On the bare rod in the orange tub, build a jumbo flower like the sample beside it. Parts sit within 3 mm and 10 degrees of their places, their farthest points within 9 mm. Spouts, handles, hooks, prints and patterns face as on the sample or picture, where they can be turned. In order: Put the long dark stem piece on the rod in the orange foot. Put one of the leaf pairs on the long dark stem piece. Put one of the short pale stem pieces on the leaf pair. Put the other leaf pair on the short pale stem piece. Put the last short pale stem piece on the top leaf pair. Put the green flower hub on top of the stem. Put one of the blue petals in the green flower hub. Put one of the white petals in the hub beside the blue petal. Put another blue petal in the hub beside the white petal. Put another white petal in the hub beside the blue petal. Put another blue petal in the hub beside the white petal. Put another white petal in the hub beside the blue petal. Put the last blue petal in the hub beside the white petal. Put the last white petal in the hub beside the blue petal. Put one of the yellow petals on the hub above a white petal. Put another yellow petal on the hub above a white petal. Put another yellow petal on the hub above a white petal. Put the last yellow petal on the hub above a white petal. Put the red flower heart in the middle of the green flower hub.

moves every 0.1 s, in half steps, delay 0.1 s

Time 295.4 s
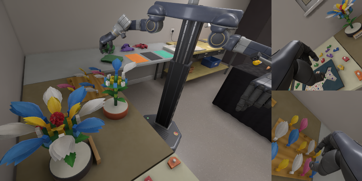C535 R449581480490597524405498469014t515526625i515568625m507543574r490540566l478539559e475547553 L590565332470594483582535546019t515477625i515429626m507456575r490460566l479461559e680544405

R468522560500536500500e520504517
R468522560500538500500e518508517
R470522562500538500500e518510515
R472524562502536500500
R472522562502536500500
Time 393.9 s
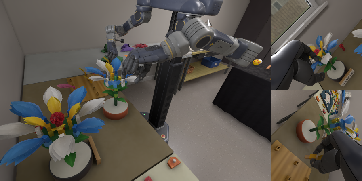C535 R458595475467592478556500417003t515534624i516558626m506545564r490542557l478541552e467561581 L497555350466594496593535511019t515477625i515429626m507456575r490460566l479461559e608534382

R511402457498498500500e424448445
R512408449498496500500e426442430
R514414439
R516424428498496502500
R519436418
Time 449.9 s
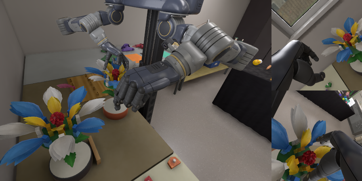C535 R476577414503599486600497504096t516489624i523603625m506605626r490540566l479539559e395542470 L496555313468594488587535534019t515477625i515429626m507456575r490460566l479461559e596534372

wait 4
R499500504
hold
R499500504
hold
hold
R499492504
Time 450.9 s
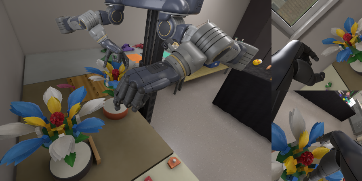C535 R476575414503599488600498504096t515489623i523603625m506605626r490540566l479539559e395540468 L496555313468594488587535534019t515477625i515429626m507456575r490460566l479461559e596534372

R499486504
R498478510
R497472520
R494462538
R491452555e487476530
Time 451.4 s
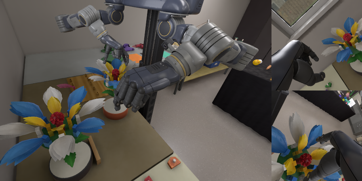C535 R475570416503599488600498504096t515489623i523603625m506605626r490540566l479539559e394539469 L496555313468594488587535534019t515477625i515429626m507456575r490460566l479461559e596534372

R490446565e484470540
R489442571
R491442571
R491444567
R491454555
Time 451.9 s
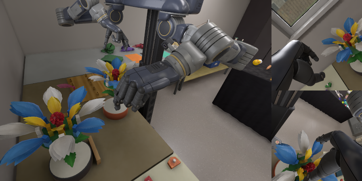C535 R473554434503599487600498504096t515489623i523603625m506605626r490540566l479539559e390532480 L496555313468594488587535534019t515477625i515429626m507456575r490460566l479461559e596534372

R494468540
R497482522
hold
hold
hold
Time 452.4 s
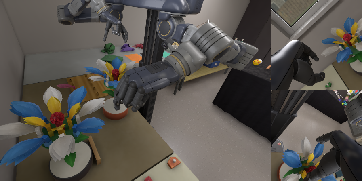C535 R472548441503599488600498504096t515489623i523603625m507605626r490540566l479539559e389530485 L496555313468594488587535534019t515477625i515429626m507456575r490460566l479461559e596534372

hold
hold
hold
hold
hold
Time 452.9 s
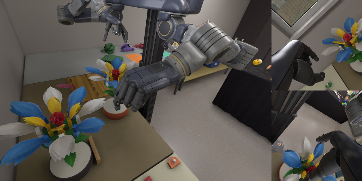C535 R472548441503599488600498504096t515489623i523603625m507605626r490540566l479539559e389530485 L496555313468594488587535534019t515477625i515429626m507456575r490460566l479461559e596534372

hold
hold
hold
hold
hold
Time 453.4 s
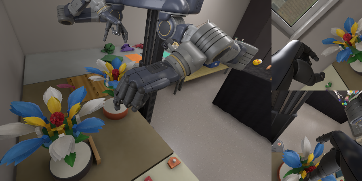C535 R472548441503599488600498504096t515489623i523603625m507605626r490540566l479539559e389530485 L496555313468594488587535534019t515477625i515429626m507456575r490460566l479461559e596534372

done
